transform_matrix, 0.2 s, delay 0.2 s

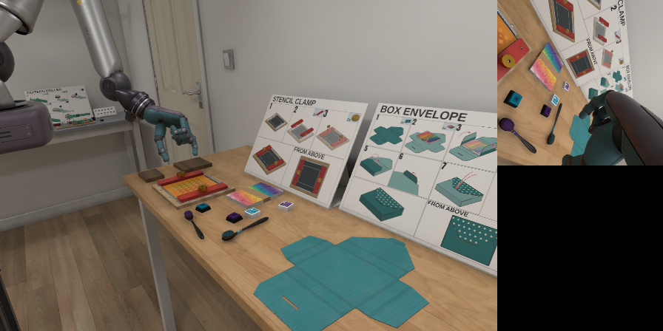R 416 -115 186, -7 -57 -82, 99 -14 1, 40, tips 15 9 124, 15 84 125, 6 44 75, -10 40 66, -21 39 60. Base. Camera 119 -914 419, 50 80 -32, 83 -55 -8
matrix: 0.116 0.990 -0.074 0.416 0.811 -0.137 -0.569 -0.115 -0.574 0.006 -0.819 0.186; gripper: 0.040; thumb: 0.015 0.009 0.124; index: 0.015 0.084 0.125; middle: 0.006 0.044 0.075; ring: -0.010 0.040 0.066; little: -0.021 0.039 0.060
base: 0.000 0.000 0.000

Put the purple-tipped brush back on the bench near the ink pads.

done
